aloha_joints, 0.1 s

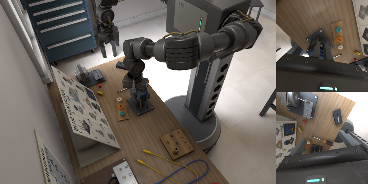R joints 125 28 -125 119 -61 19 -121, 468 -223 211, 0 0 -100, -89 -46 0, 110. L joints 105 9 -115 101 -65 10 42, 497 80 119, 0 0 -100, 65 -76 0, 13. Torso joints 701. Base. Camera 819 681 895, -33 -59 -74, -85 53 -5
[1.838, 0.158, -2.002, 1.769, -1.143, 0.181, 0.726, 0.11, 2.183, 0.497, -2.182, 2.077, -1.066, 0.325, -2.118, 1.00, 0.701, 0.000, 0.000, 0.000]

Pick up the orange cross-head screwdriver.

[1.870, 0.173, -1.983, 1.789, -1.160, 0.208, 0.728, 0.11, 2.166, 0.479, -2.175, 2.096, -1.054, 0.303, -2.129, 0.64, 0.701, 0.000, 0.000, 0.000]
